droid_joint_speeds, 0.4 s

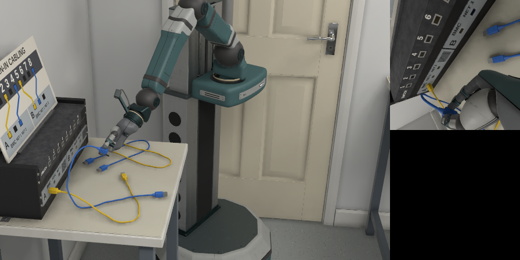R joints 89 42 98 -21 147, 76 -731 124, 34 -94 5, -43 -21 -88, 2, tips 17 34 124, 17 58 126, 7 45 62. Torso joints 595. Base. Camera 1160 -1859 949, -50 74 -44, 83 56 1

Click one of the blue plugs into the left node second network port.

[-0.06, 0.02, 0.00, -0.16, 0.72, 1.00, 0.000, 0.000, 0.000, 0.000, 0.000, 0.000, 0.000, 0.000, 0.000, 0.000, 0.000, 0.000, 0.000]
